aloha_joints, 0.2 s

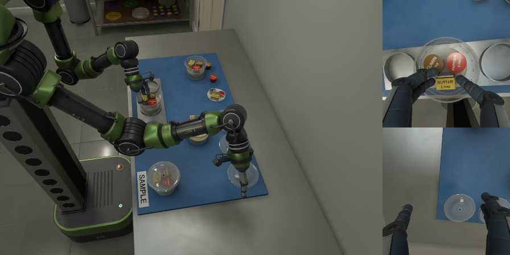R joints 13 38 79 -36 -97 -125, 664 -421 149, 0 0 -100, -20 98 0, 126, tips 0 -75 146, 12 74 147, -12 74 147. L joints -22 -9 135 32 -103 110, 387 59 90, 26 6 -96, -16 -98 -10, 36, tips 0 28 145, 12 -23 146, -12 -28 147. Torso joints 629. Base. Camera 425 -849 985, 12 61 -78, 99 -17 2
[-0.384, -0.158, 2.350, 0.551, -1.790, 1.921, 0.29, 0.000, 0.028, 0.145, 0.012, -0.023, 0.146, -0.012, -0.028, 0.147, 0.224, 0.666, 1.382, -0.635, -1.686, -2.189, 1.00, 0.000, -0.075, 0.146, 0.012, 0.074, 0.147, -0.012, 0.074, 0.147, 0.629, 0.000, 0.000, 0.000]

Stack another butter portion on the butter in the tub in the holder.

[-0.386, -0.154, 2.351, 0.553, -1.794, 1.927, 0.31, 0.000, 0.029, 0.145, 0.012, -0.026, 0.146, -0.012, -0.029, 0.147, 0.223, 0.666, 1.382, -0.635, -1.686, -2.189, 1.00, 0.000, -0.075, 0.146, 0.012, 0.074, 0.147, -0.012, 0.074, 0.147, 0.629, 0.000, 0.000, 0.000]
